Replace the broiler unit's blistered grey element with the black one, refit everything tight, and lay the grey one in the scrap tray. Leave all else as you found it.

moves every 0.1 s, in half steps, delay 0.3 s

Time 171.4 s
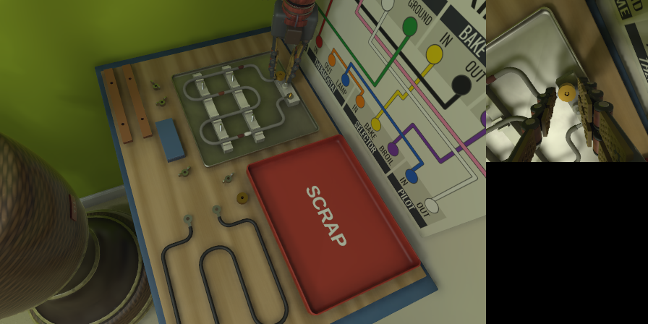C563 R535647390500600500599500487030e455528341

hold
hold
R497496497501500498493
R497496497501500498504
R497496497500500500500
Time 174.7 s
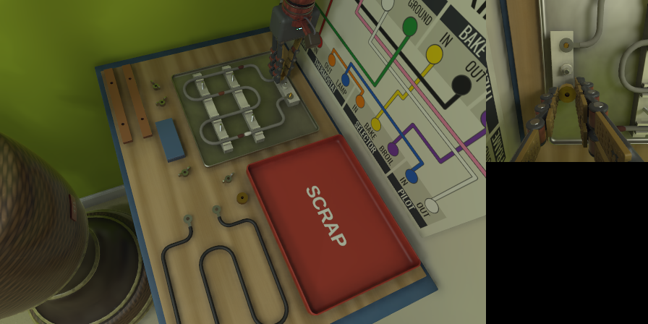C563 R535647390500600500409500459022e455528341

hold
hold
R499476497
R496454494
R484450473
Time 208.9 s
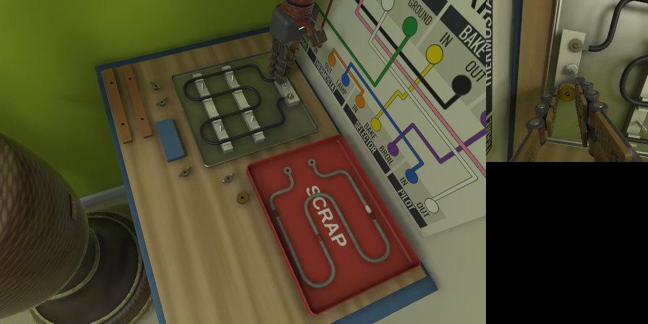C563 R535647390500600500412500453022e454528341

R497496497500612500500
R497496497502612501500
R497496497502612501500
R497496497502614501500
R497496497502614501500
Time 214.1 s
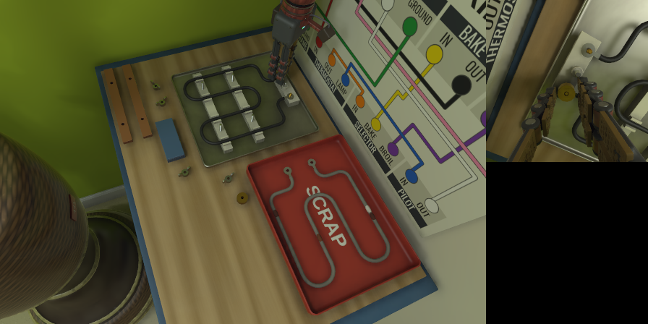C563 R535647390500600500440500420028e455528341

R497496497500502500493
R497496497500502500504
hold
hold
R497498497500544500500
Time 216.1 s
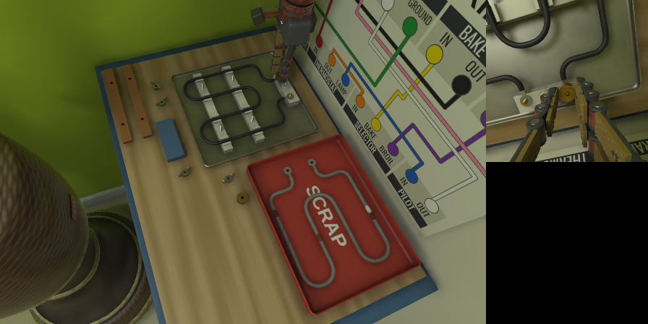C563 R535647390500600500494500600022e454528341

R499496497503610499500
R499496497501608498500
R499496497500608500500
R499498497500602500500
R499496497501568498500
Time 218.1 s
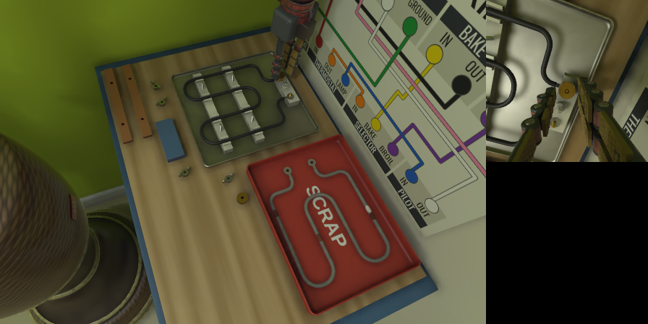C563 R535644390500600500565500576030e454527341

R498496499500384500500
R499496497500386500500
R499496497498386499500
R497496497498384499500
R497500497500384500500
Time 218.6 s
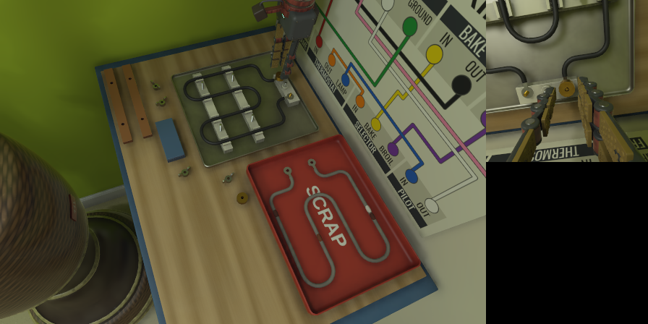C563 R535643390500600500454500589030e453526340

R499506497500384500500
R499514497500384500500
R499518497498386499500
R497514497498386499500
R497504497500392500487
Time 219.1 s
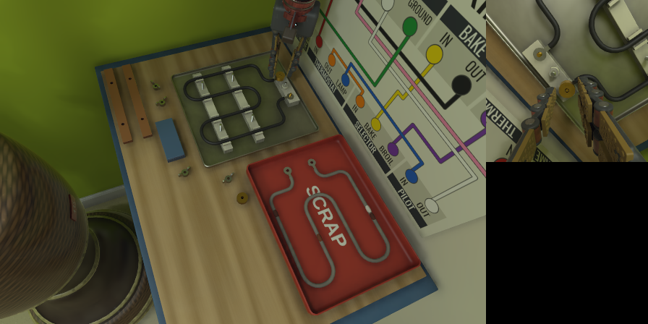C563 R535645390500600500400500501030e454527341

R499496497500426500500
R499494497500464500500
hold
hold
hold
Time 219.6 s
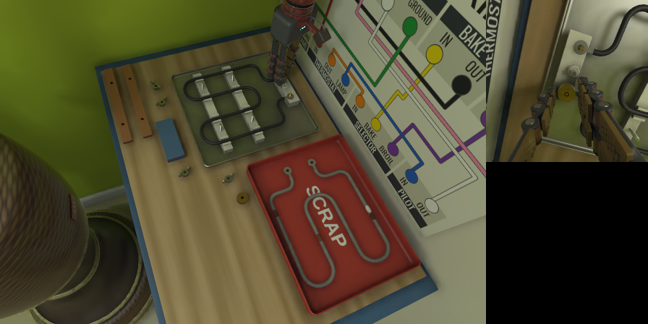C563 R535647390500600500427500432029e455528341

hold
R497496497500500500493
R497496497500500500504
hold
hold
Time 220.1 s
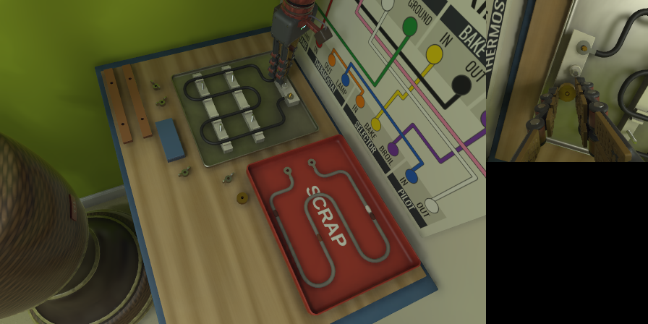C563 R535647390500600500429500430022e455528341

R497496497500548500500
R499496497503596499500
R497496497503614499500
R499496497502616501500
R499496497500616500500
R497496497500616500500
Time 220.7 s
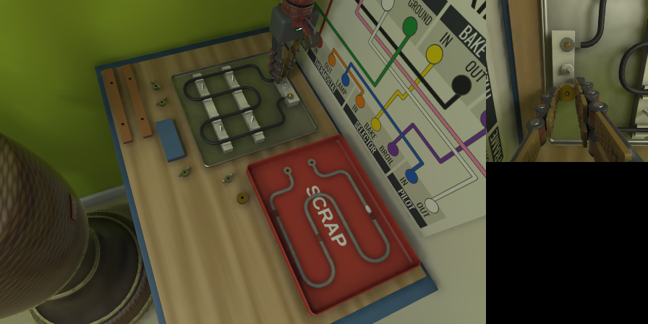C563 R535647390500600500405500468022e454528341

R497496497502616501500
R497496497502614501500
R497496497502614501500
R497496497502616501500
R497496497502616501500
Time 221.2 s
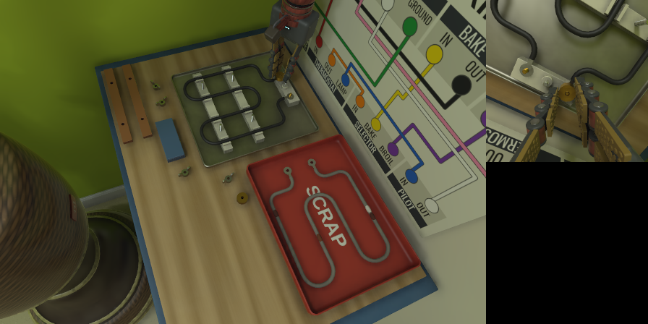C563 R535647390500600500428500569022e454528341

R499496497502616501500
R499496497502616501500
R499496497503616499500
R499496497503616499500
R499496497503616499500
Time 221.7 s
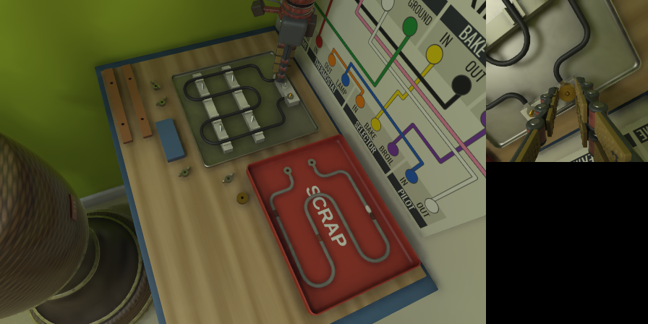C563 R535647390500600499527501596022e454528341

R499496497500616500500
R499496497500608500500
R499496497501572498500
R499496497501534498510
R499496497501512498508
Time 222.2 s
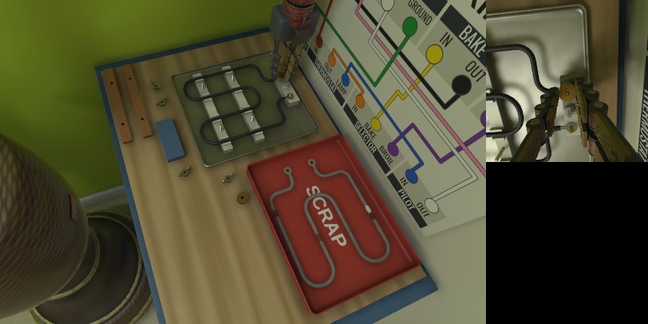C563 R535647390499600499598501522022e455528341

hold
hold
hold
hold
R499496497500492500500
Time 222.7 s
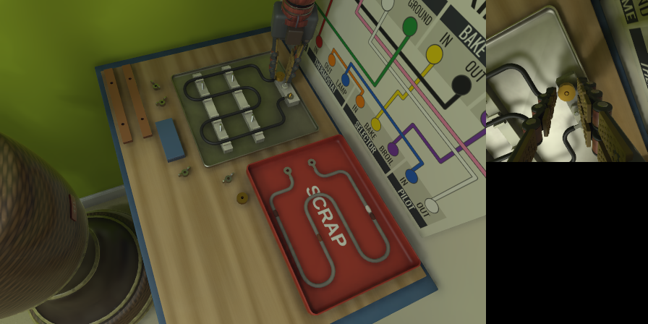C563 R535647390500600500600500497032e454528341

R499496497500456500500
R499496497500418500500
R497488497500398500500
R497478497500394500500
R499474497500394500500
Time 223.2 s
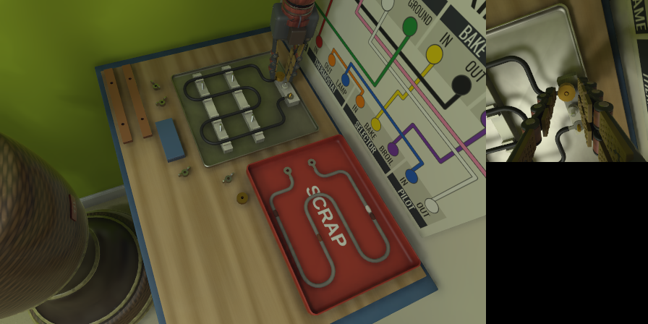C563 R535647390500600500598500520030e454528341

R499478497500394500500
R499486497498396499500
R499492497498396499500
R496496499500394500500
R497496497500394500500
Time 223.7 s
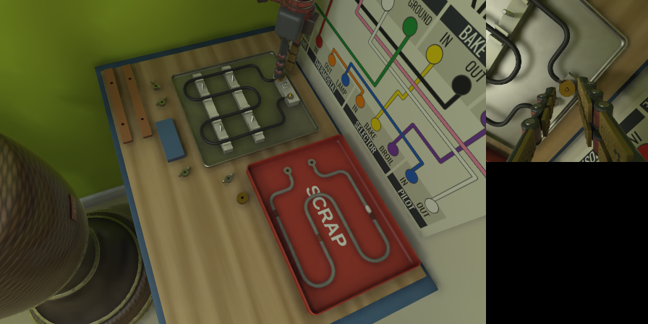C563 R535643390500600500538500593030e454526340

R499496497500394500500
R499496497500394500500
R499496497498394499500
R499498497498394499500
R499504497500396500500
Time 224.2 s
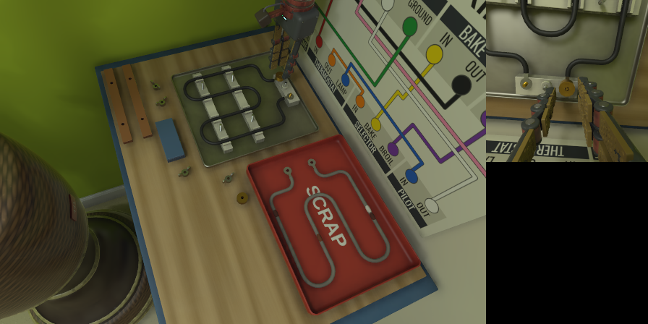C563 R535643390500600500443500582030e453526340

R497512497500396500500
R497516497500394500500
R497516497500400500482
R499508497500432500500
R499500497501468498500
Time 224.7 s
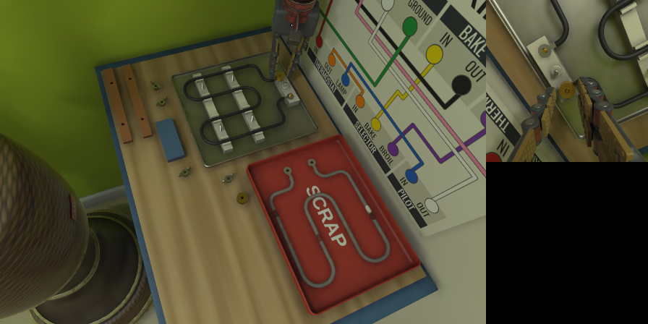C563 R535645390500600500400500498030e454527341

R499496497501490498500
hold
hold
hold
R497496497
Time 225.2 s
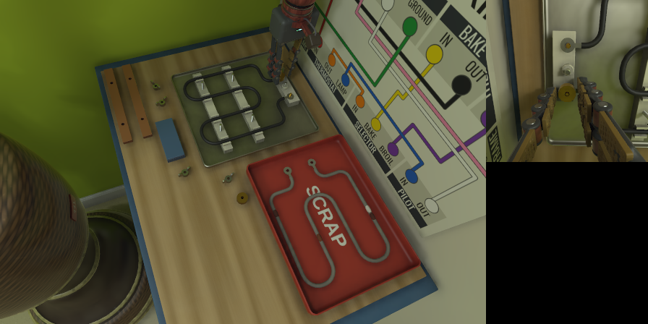C563 R535647390500600500410500457027e454528341

hold
hold
R497496497500546500500
R497496497500590500500
R497496497502608501500
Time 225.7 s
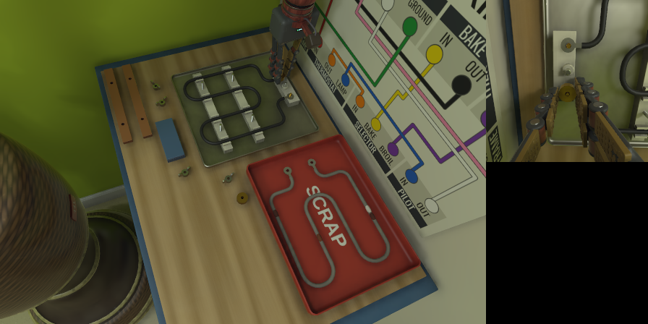C563 R535647390500600500410500457022e454528341

R497496497502610501500
R497496497502610501500
R498496499502608501500
R498496499502608501500
R498496499502610501500
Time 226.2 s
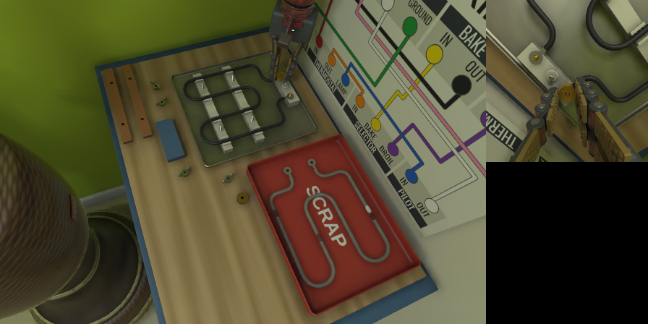C563 R535647390500600500408500539022e454528341

R498496499502610501500
R498496499502610501500
R499496497503610499500
R499496497503610499500
R499496497503606499500
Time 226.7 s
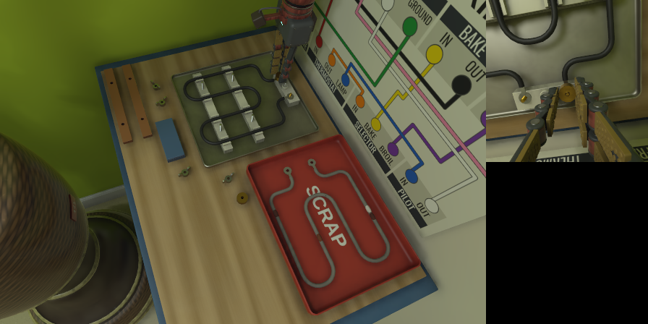C563 R535647390500600499485501599022e454528341

R499496497503602499500
R501496498503598499500
R499496496502594501500
R499496496500586500500
R499496496500578500500
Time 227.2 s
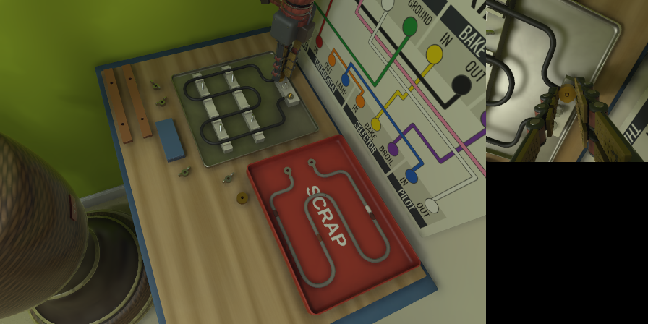C563 R535647391500600499574500568022e454528341

R498496499501562498500
R499496497501548498500
R499496497501528498500
hold
hold
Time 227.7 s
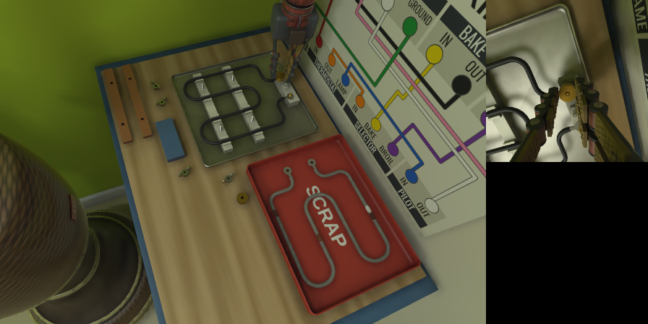C563 R535647390500600500600500506022e455529341

R499496496500502500510
R499496496500502500508
hold
hold
hold
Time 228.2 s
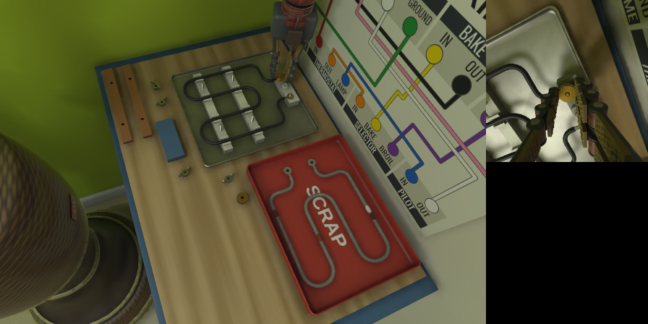C563 R535647390500600500600500498022e455528341

hold
R498492499
R498474499
R496456492500496500506
R488454468500474500500
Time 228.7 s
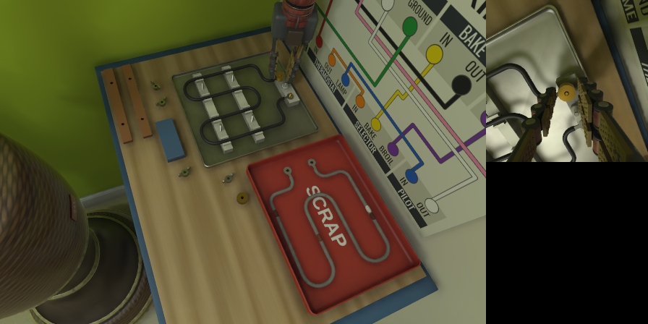C563 R535647390500600500600500497030e455528341

R480466438500452500500
R473480408500436500500
R468490387500428500500
R463496377499426502500
R463498377497426501500
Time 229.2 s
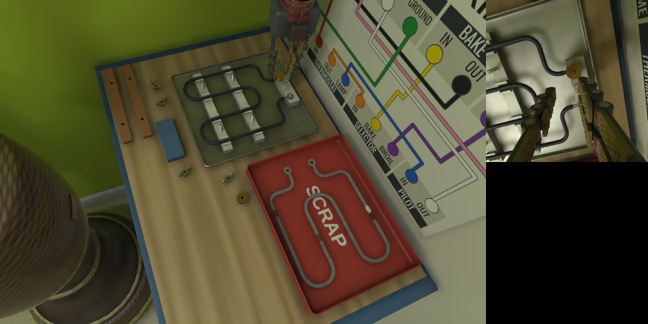C563 R532639382500600500598500522033e451520337

R464498379498424499500
R464498379498424499500
R462496378497424501500
R463496377497424501500
R463498377497424501500
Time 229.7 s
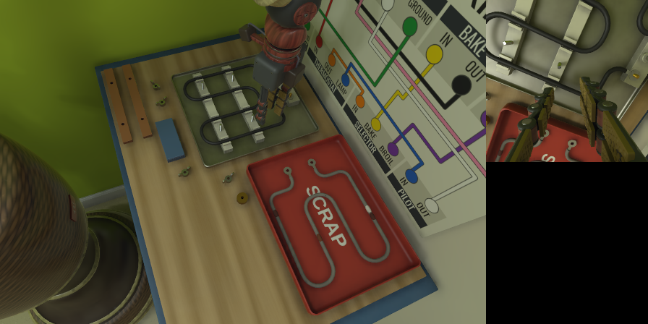C563 R523639349501600501561499579036e444506320

R464502379497426501500
R468514391497428501500
R473526408497434501500
R483536445497452501500
R495532479498470499500
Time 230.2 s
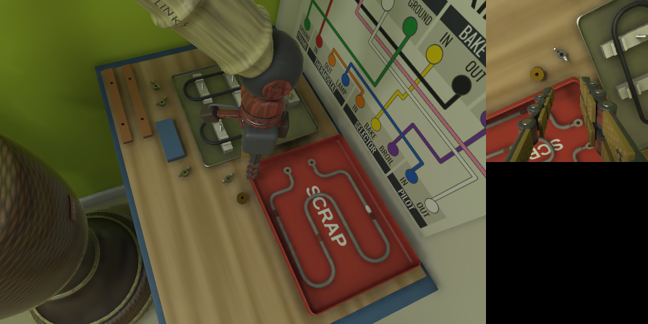C563 R513639317501600501495499600036e437498304

R497520497498486499500
R497506501498494499500
hold
hold
hold
